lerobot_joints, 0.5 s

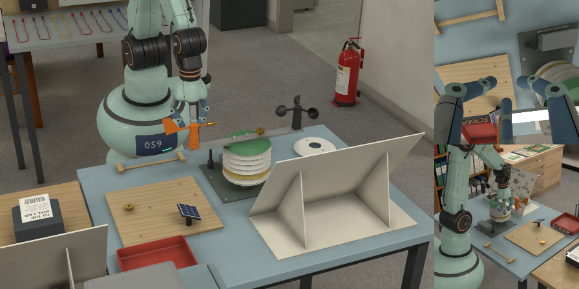R joints -6 -1 130 -2 42 -41, 320 32 190, 1 -1 -100, 66 75 0, 35, tips 0 -25 147, 23 13 147, -22 13 146. Torso joints 260. Base. Camera 1753 -447 979, -81 32 -49, 37 93 0
{"j1.pos": -6.2, "j2.pos": -1.0, "j3.pos": 129.9, "j4.pos": -2.4, "j5.pos": 42.0, "j6.pos": -41.0, "grip.pos": 25, "thumb_x.pos": 0.0, "thumb_y.pos": -25.4, "thumb_z.pos": 146.6, "index_x.pos": 22.7, "index_y.pos": 13.0, "index_z.pos": 146.6, "middle_x.pos": -22.3, "middle_y.pos": 12.5, "middle_z.pos": 146.2, "t1.pos": 259.9, "forward.pos": 0.0, "left.pos": 0.0, "turn_left.pos": 0.0}

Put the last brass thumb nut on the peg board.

{"j1.pos": -23.4, "j2.pos": 6.3, "j3.pos": 112.2, "j4.pos": -4.2, "j5.pos": 53.1, "j6.pos": -34.5, "grip.pos": 25, "thumb_x.pos": 0.0, "thumb_y.pos": -25.3, "thumb_z.pos": 146.6, "index_x.pos": 22.3, "index_y.pos": 13.6, "index_z.pos": 146.8, "middle_x.pos": -22.4, "middle_y.pos": 12.2, "middle_z.pos": 146.4, "t1.pos": 259.8, "forward.pos": -0.1, "left.pos": 0.0, "turn_left.pos": 0.0}
